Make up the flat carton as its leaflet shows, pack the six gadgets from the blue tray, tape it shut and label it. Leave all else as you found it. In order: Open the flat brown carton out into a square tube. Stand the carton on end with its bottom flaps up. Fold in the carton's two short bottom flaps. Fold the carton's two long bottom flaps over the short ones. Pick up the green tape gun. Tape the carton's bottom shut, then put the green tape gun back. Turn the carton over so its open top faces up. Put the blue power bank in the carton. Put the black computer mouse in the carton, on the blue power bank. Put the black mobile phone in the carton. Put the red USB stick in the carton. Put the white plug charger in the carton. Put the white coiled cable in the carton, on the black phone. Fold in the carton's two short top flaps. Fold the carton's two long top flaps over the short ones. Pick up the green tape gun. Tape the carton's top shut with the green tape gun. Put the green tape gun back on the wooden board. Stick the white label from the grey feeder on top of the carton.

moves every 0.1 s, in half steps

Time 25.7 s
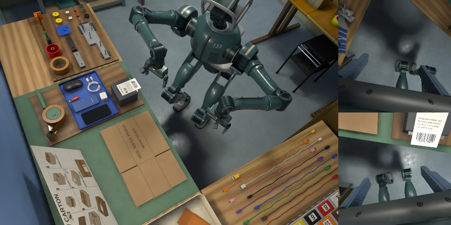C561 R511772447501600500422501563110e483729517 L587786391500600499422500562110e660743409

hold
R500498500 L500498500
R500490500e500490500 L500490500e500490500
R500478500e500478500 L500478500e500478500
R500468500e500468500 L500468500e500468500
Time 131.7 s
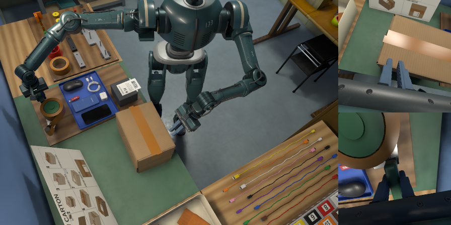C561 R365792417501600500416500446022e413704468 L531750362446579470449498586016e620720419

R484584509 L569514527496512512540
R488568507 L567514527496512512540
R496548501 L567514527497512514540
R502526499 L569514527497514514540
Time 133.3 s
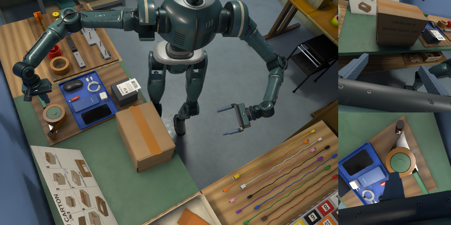C561 R386769402518598492404516478000e413703471 L590762385412547489486496599110e665738460

R633484484502540471500 L567514527496514512500e516498528
R636486485502540471500 L569514527496512512500e510502526
R638486484503540471500 L569514528497512514500e507502523
R638486484507540469500 L567514527497512514500
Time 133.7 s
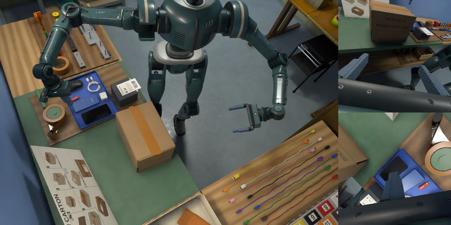C561 R415765398534593485407535507000e412703479 L605766390407538497495497600110e667738466

R637486487511540468500 L569514527496512512500
R637484488517538467500 L569514527496514512500
R637484488521536466500 L564512526496512512500
R637484487523534465500 L538508515498508507500
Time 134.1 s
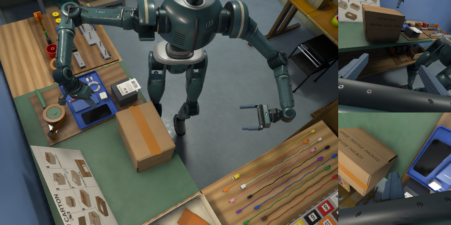C561 R444761395551585485423553536000e412702479 L620768396404529504504500600110e667739468

R636484489525534464500 L513502506
R636482489525534464500 L500500500500500500500
R635482487526534464500
R635482487531532464500 L500500500
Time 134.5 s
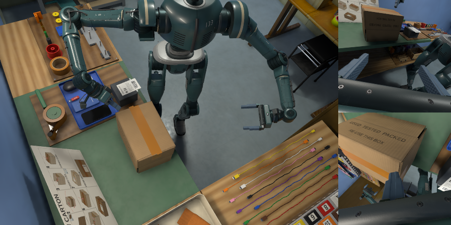C561 R472757392568572484451560563000e413702472 L620768396404529504505500600110e667739468

R634482490536528466500
R634482490541524467500
R631482489541522467500
R632482491543522468500
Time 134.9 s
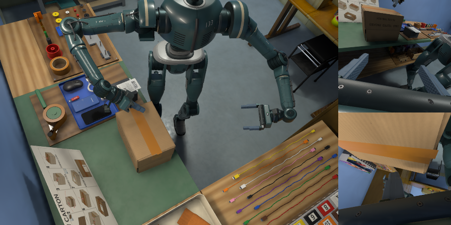C561 R501753389582557490477547585000e415704458 L620768396404529504504500600110e667739468

R630480491543524468500e526510425
R621484501543522468500e527506433
R604490517544520470500e524518452
R573502548548516470500e508536488
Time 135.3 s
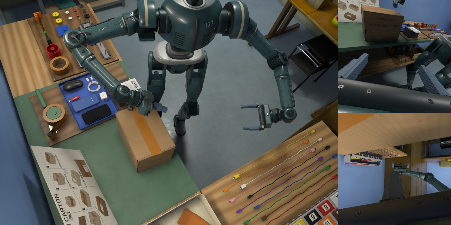C561 R526750391592539493499519598000e421707444 L620768396404529504504500600110e667739468

R545512575548512470500e496542517
R520510555531508481500e493526520
R506504519e496510510
hold
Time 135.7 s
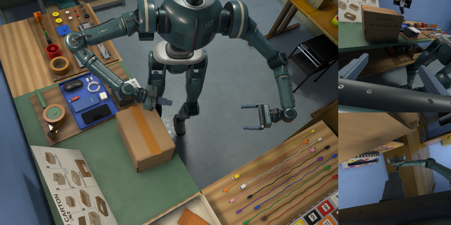C561 R530752400596529495505500600000e420713446 L620768396404529504504500600110e667739468

hold
hold
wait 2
R502502499
hold
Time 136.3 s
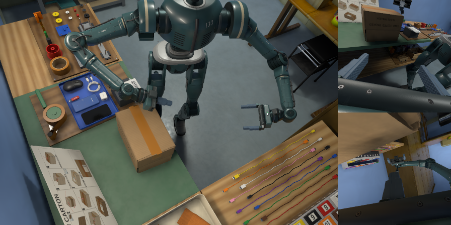C561 R530752400596529495505500600000e420713446 L620768396404529504504500600110e667739468

hold
hold
B501501498
B502503492
B505506482
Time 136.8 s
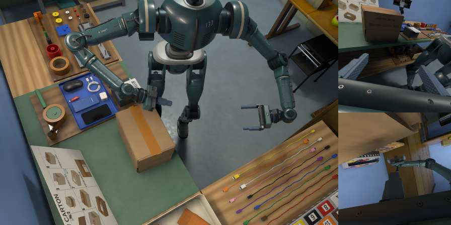C561 R529753400596529494506500600000e420713447 L620768395404529505505500600110e668739466

B508509472
B511512463
B513514456
B515517448
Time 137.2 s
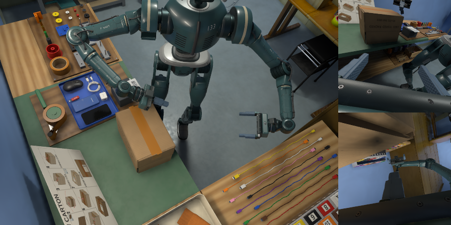C561 R524753398594529484516500599000e421713456 L614768384406529515516500599110e669739450

R500500500 B517519441
B519521434
B521522429
B523523424
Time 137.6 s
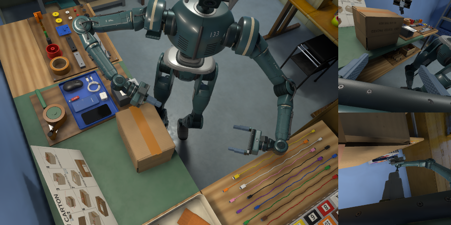C561 R515753397590529466535500594000e425713474 L600768365410529533535500594110e667739419

B524524422
B524525420
B524525418
B524525418
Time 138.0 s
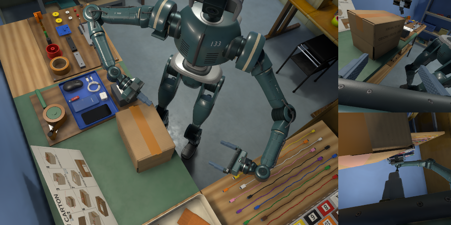C561 R503753397579529446557500582000e434713494 L578768346421529554556500583110e656739383

B524525420
B524524422
B522523426
B521522430
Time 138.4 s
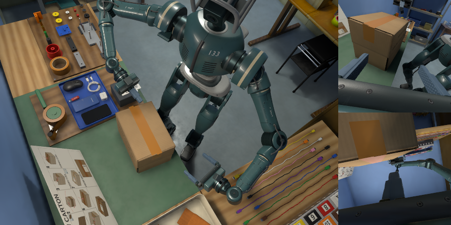C561 R492753401564529429574500567000e447713511 L553768334436529571574500567110e637739351

B519520435
B517518442
B515516449
B512514457
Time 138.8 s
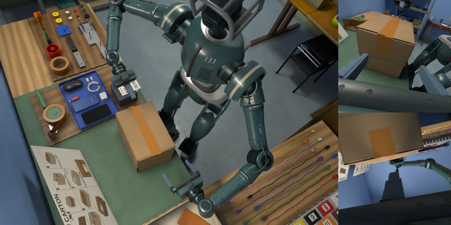C561 R484753405550529418585500552000e460713522 L532768328450529581585500553110e618739330

B510511466
B507508475
B504505484
B502502493
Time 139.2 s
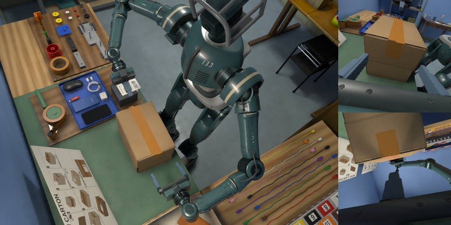C561 R481753407543529415589500545000e467713526 L522768327456529585589500546110e608739322

hold
hold
hold
hold
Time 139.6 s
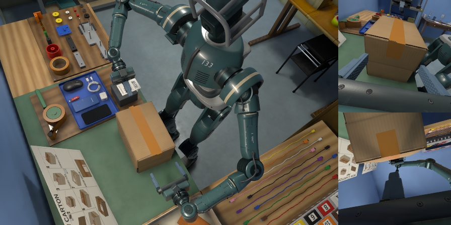C561 R480753408543529415589500545000e466713526 L522768327456529585589500546110e608739322

R502544499e502530495 L495470509
R505588496e503558486 L488450520
R506608498e509572484 L478496537500502500500
R505602496e516574485 L472562548
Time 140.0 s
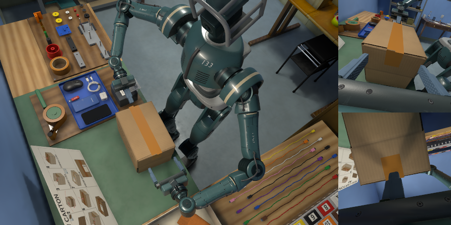C561 R481770407543529415589500545000e467723523 L519766333457529586589500545110e608738321

R508594493e519572484 L475598540
R510580487e520566481 L484602526
R512556480e516554481 L489576526
R514532475e512540480 L486544529
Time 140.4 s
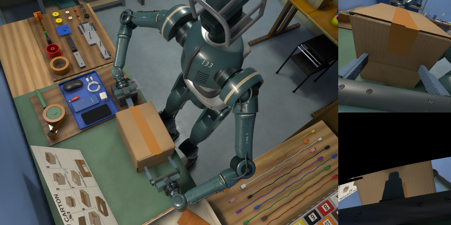C561 R483786403543529414589500545000e471737519 L515784340457529586590500545110e603747326

R509514484 L488518520
hold
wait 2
R501500497 L499500503
R502500495 L498500505
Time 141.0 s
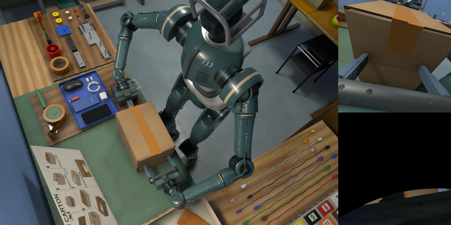C561 R484786402543529414590500545000e472740517 L514786341458529586590500544110e602748327

R504500494 L496500506
R505500491 L494500507
L495500509
R508500493
R508496493 L493498509
R508482493 L493482509
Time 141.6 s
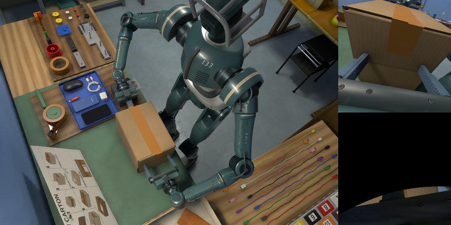C561 R484786402542529414590500544000e472740517 L514785342458529586590500544110e602748327

R507464491 L493464509502498499500
R504452490 L492454507507500486500
R499448487 L488450507516500474500
R495452487 L484454509520500468500
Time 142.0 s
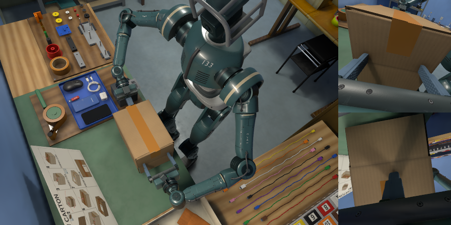C561 R483778401542530414590500544000e470735519 L513777341460529587589489545110e602745324

R495458487 L486460508522500468500
R497464488 L486466508522500468500
R497468488 L486470508522498468500
R497472486500498500500 L486474508522498470500
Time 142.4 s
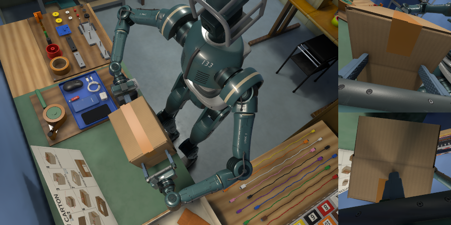C561 R481771401542530414590500544000e468732519 L511769340465525590582461542110e597742323

R497474486 L486478508522498470500
R495478487 L486480508524498469500
R495482487497498499500 L486484508524496469500
R497486488 L486488508524496469500
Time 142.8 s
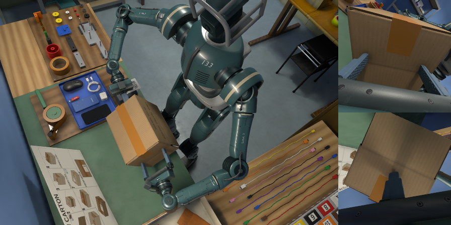C561 R478766400543530415589500545000e467730518 L509765340468518593569437536110e593742323

R497490488 L486490508524496469500
R495496487 L486496508525494471500
R495504487 L486506508525494471500
R497510486 L486512508524494469500
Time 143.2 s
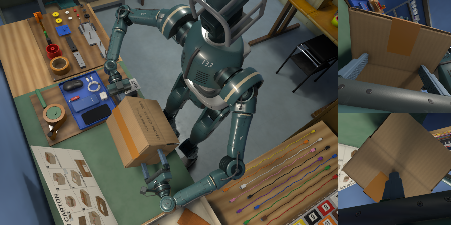C561 R476766399543530415589500545000e467730517 L507765339466509594550418526110e590743324

R497514486500498500500 L486514508522492470500
R496518489 L486518508522492470500
R496520489 L486522508522492470500
R499518487 L487520510518492476500
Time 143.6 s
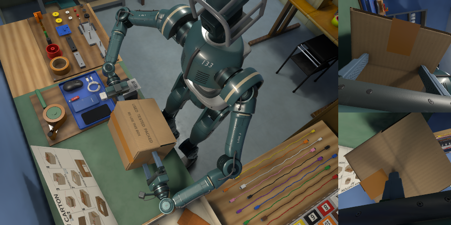C561 R474770398544530415589500546000e467733515 L505769338461503592528405515110e588745325

R500516489 L488516509514494481500
R503514490 L491512510513496484500
R502514488 L491512510511496485500
R502512488497498499500 L491514510511496485500
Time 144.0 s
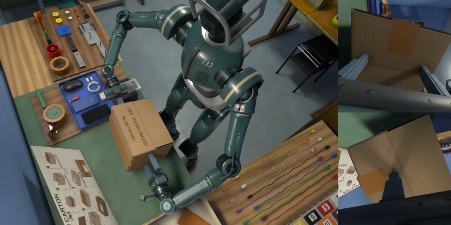C561 R473774397544530415589500546000e467735514 L504773338457501590514401508110e588747326

R503514490 L489514511511496485500
R503516490 L489516511511496485500
R502514488 L489514511511496485500
R502502488 L490504508510496483500
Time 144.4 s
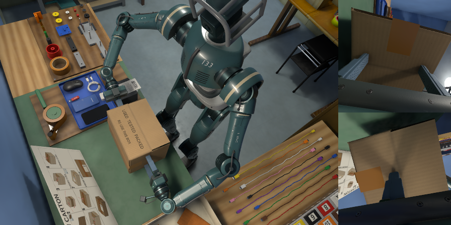C561 R471777397544529415589500546000e467737512 L503776338453501588501400501110e588748327

R502492488500498500500 L490492508510496483500
R502486488 L490484508511496485500
R503486490 L490484508511494485500
R504486490 L488486509511494485500
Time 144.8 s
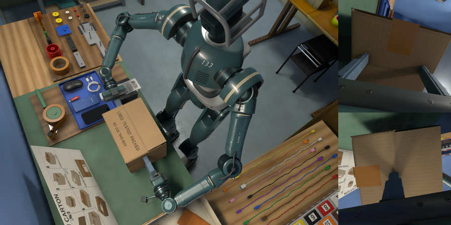C561 R470775396544530416588500547000e467736512 L502774337450501586488401494110e590747327

R504486490 L488486509509494484500
R503486490 L488486509509496484500
R502488488 L489486511510494483500
R499486487 L488484507515492477500
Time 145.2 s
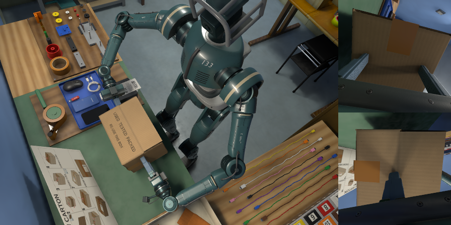C561 R469773396544530415588501547000e466735512 L501772337446503584476404488110e593746325

R499484487499498498500 L488484507516490470500
R499488487 L485486506517490467500
R499492487 L485492506516492465500
R497498486 L483498507516492465500
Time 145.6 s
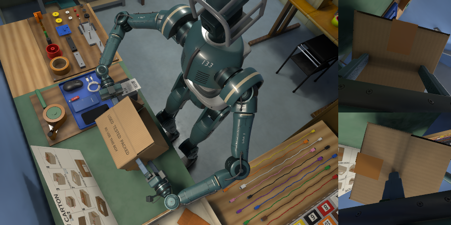C561 R467771395545530416588500547000e465735511 L499770336442508581454414476110e596743323

R497504486 L484504509515492466500
R499508486 L486508508514494464500
R501512487 L485510506516494464500
R499516487 L483516507516494465500
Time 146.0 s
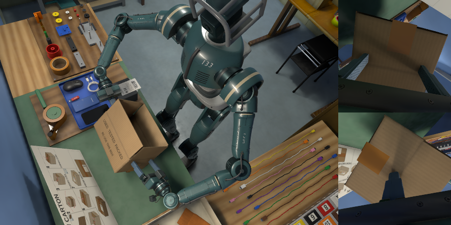C561 R465773394545530416588500547000e465736509 L497772335441517579435433465110e596741322

R497518488500496500500 L483520507515494466500
R497520486 L485522506515496466500
R499522486 L486522508516498465500
R499526487 L486526508516498465500
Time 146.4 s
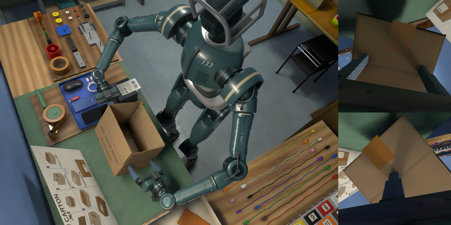C561 R462778393546530416588500548000e465739506 L495777334443524579422455457110e591740322

R502528488497498499500 L488530509516498465500
R504530490 L491532510518498465500
R507534491 L494536511518500465500
R507536491 L494538511519500467500
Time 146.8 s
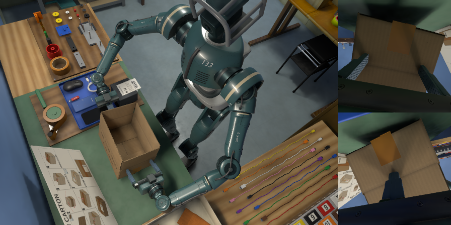C561 R461785393546530416588500548000e467743503 L494784334449529581414483452110e584740323

R509536490 L494540511518500469500
R509534490 L494536511515500477500
R509528490 L494528511509500486500
R510518492 L493518514506502493500
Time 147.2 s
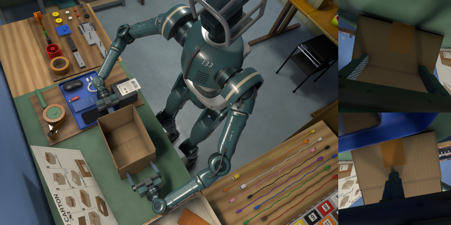C561 R461793393546530416588500548000e469746500 L495791334454529584413503451110e576742326

R509504490 L492508512503502497500
hold
hold
R487488522501492504540 L513488480494508500500
